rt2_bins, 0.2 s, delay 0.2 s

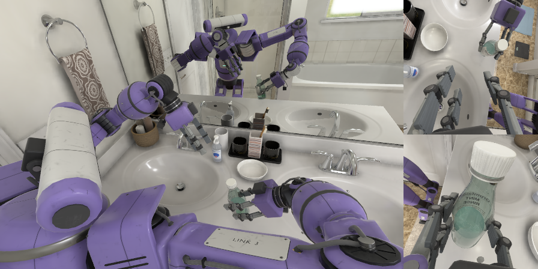R 374 -330 106, 9 78 -62, 99 -10 2, 61. L 459 -182 284, -5 -49 -87, -89 -37 26, 54. Camera -49 -397 748, 74 30 -60, 31 -95 -9

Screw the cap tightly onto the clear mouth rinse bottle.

0 115 114 113 142 128 134 157 128 128 128 128 128 128 149
